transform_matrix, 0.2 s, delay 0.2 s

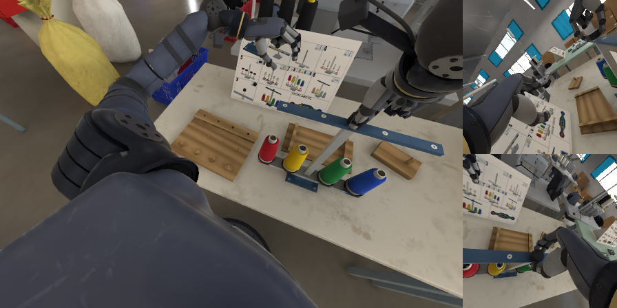R 439 19 310, 1 1 -100, 100 -9 1, 24, tips 15 25 124, 24 64 126, 6 64 125, -10 42 56, -22 42 51. L 546 269 278, 36 -49 -79, -45 65 -61, 44, tips 15 -17 125, 24 -77 125, 6 -76 125, -10 -40 66, -22 -39 60. Base. Head 44 60. Camera 98 46 559, 36 35 -87, 70 -72 0
right matrix: 0.089 0.996 0.015 0.439 0.996 -0.089 0.013 0.019 0.014 0.014 -1.000 0.310; gripper: 0.024; thumb: 0.015 0.025 0.124; index: 0.024 0.064 0.126; middle: 0.006 0.064 0.125; ring: -0.010 0.042 0.056; little: -0.022 0.042 0.051
left matrix: -0.818 -0.449 0.361 0.546 -0.576 0.655 -0.490 0.269 -0.016 -0.608 -0.794 0.278; gripper: 0.044; thumb: 0.015 -0.017 0.125; index: 0.024 -0.077 0.125; middle: 0.006 -0.076 0.125; ring: -0.010 -0.040 0.066; little: -0.022 -0.039 0.060
base: 0.000 0.000 0.000
head: 0.769 1.048

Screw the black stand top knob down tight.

right matrix: -0.072 0.997 0.019 0.439 0.997 0.072 0.010 0.019 0.009 0.020 -1.000 0.310; gripper: 0.030; thumb: 0.014 0.021 0.124; index: 0.024 0.068 0.126; middle: 0.006 0.069 0.125; ring: -0.010 0.042 0.057; little: -0.021 0.041 0.051
left index: 0.024 -0.077 0.126; little: -0.021 -0.039 0.060
head: 0.767 1.047
